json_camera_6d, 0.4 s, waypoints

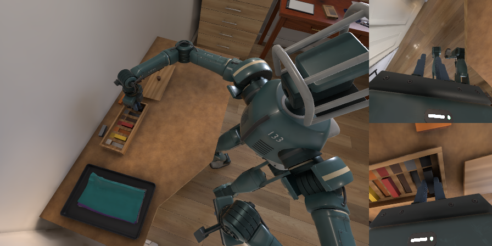R -248 -85 913, -4 48 88, 32 -83 47, 17. L 111 305 554, -4 48 88, -16 -87 47, 24. Base. Camera 808, 5 -48 -88
{"right": {"position": [-0.248, -0.085, 0.913], "rotation": [-0.947, -0.300, 0.115, 0.318, -0.826, 0.466], "gripper": 0.017}, "left": {"position": [0.111, 0.305, 0.554], "rotation": [-0.987, 0.118, -0.112, -0.157, -0.870, 0.467], "gripper": 0.024}, "base": [0.000, 0.000, 0.000]}

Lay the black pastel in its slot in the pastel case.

{"right": {"position": [-0.249, -0.084, 0.917], "rotation": [-0.947, -0.300, 0.115, 0.318, -0.826, 0.465], "gripper": 0.015}, "left": {"position": [0.111, 0.305, 0.554], "rotation": [-0.987, 0.118, -0.112, -0.157, -0.870, 0.467], "gripper": 0.024}, "base": [0.000, 0.000, 0.000]}
